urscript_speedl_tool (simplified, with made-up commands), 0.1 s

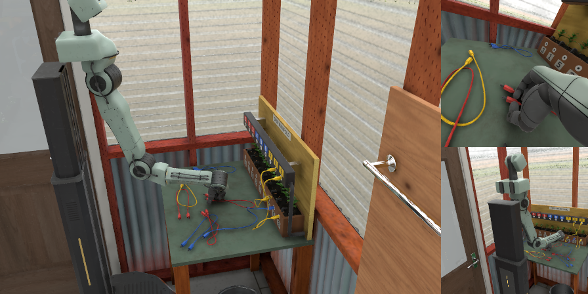R -73 1120 1639, -32 94 12, 36 0 93, 1, tips 22 40 129, 24 68 131, 8 52 90, -14 49 79. Base. Camera 1121, -1 45 89, 100 2 0

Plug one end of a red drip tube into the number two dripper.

speedl(in_tool([0.001, 0.001, -0.006, 0.00, 0.00, 0.00]), a=5)
rq_move(255)
set_thumb([0.000, -0.017, 0.001])
set_index([-0.008, 0.018, 0.001])
set_middle([0.000, 0.000, 0.000])
set_ring([0.000, 0.000, 0.000])
set_base([0.000, 0.000, 0.00])
